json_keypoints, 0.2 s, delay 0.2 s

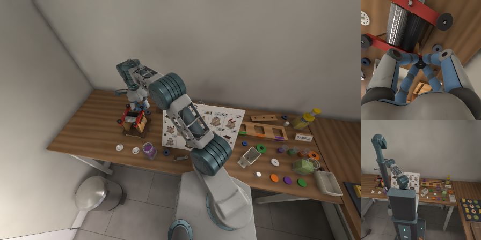R 485 503 155, 0 0 -100, 94 -33 0, 17, tips 0 -19 155, 18 0 155, 0 18 155, -18 0 155. Base. Head 10 55. Camera 12 176 766, 56 10 -82, 17 -98 0
{"arm": {"points": [485.3, 502.9, 275.4, 467.7, 509.1, 155.4, 502.9, 496.7, 155.4], "thumb": [0.0, -18.7, 154.9], "index": [18.1, 0.0, 155.5], "middle": [0.0, 17.6, 154.8], "ring": [-18.2, 0.0, 155.4]}, "base": [0.0, 0.0, 0.000], "head": [0.175, 0.961]}

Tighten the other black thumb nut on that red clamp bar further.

{"arm": {"points": [484.3, 504.0, 277.2, 478.9, 514.4, 157.2, 489.4, 493.2, 157.2], "thumb": [0.0, 3.7, 141.1], "index": [-17.7, 0.0, 129.3], "middle": [0.0, -16.3, 130.5], "ring": [16.8, 0.0, 129.2]}}
